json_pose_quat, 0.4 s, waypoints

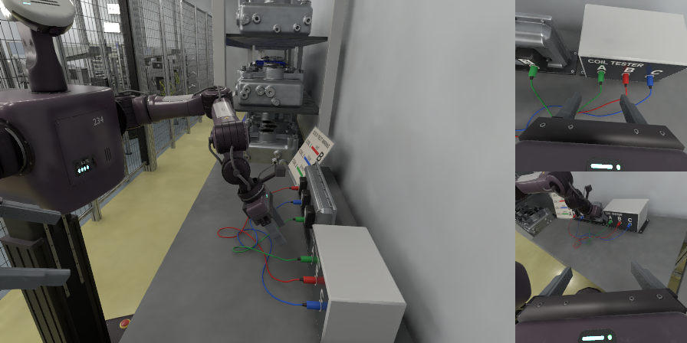R 333 -303 1174, 46 69 -56, 73 -65 -21, 110. L 616 53 1004, 56 9 -82, 16 -99 1, 71. Base. Camera 677 -549 1433, -19 90 -40, 97 22 3
{"right": {"position": [0.333, -0.303, 1.174], "rotation": [0.274, -0.825, -0.315, -0.380], "gripper": 0.110}, "left": {"position": [0.616, 0.053, 1.004], "rotation": [0.021, -0.951, -0.078, -0.298], "gripper": 0.071}, "base": [0.000, 0.000, 0.000]}

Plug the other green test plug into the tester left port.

{"right": {"position": [0.333, -0.303, 1.173], "rotation": [0.273, -0.826, -0.315, -0.380]}, "left": {"position": [0.551, 0.042, 1.039], "rotation": [0.026, -0.951, -0.082, -0.298], "gripper": 0.110}}
